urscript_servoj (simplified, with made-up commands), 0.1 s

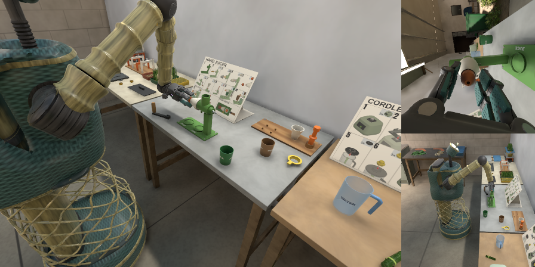R joints 128 -11 34 111 -74 -115 -80, 614 -102 150, 14 -99 0, 37 6 -93, 42. Torso joints 505. Base. Camera 116 -908 586, 48 67 -56, 83 -56 3
servoj([2.2398, -0.1860, 0.6009, 1.9324, -1.3000, -2.0127, -1.3983])
rq_move(160)
set_torso([0.505])
set_base([0.000, 0.000, 0.0000])

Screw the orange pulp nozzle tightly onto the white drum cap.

servoj([2.2401, -0.1839, 0.6037, 1.9357, -1.3062, -2.0124, -1.8444])
set_base([0.000, 0.000, 0.0002])
